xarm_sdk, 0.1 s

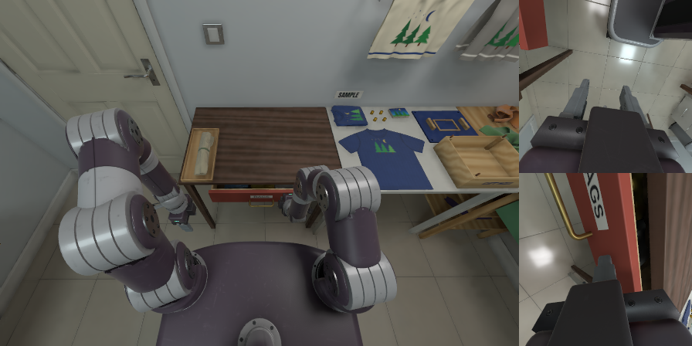R 448 -118 716, 64 11 -76, 77 -5 64, 0. L 277 264 884, -8 -5 -100, -100 0 8, 55. Base. Head 0 57. Camera 11 1 1638, 54 0 -84, 0 -100 0
right.set_servo_cartesian([448.4, -118.4, 716.1, 139.9, -6.8, 92.1])
right.set_gripper_position(0)
left.set_servo_cartesian([276.6, 264.0, 884.2, 175.4, -3.0, -89.8])
left.set_gripper_position(497)
base.move(0.0, 0.0, 0.0)
head.move(0.1, 57.3)

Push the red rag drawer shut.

right.set_servo_cartesian([461.7, -118.6, 714.1, 137.4, -6.9, 92.5])
right.set_gripper_position(6)
left.set_servo_cartesian([276.8, 264.1, 884.0, 175.3, -3.1, -89.8])
base.move(0.1, 0.1, 0.0)
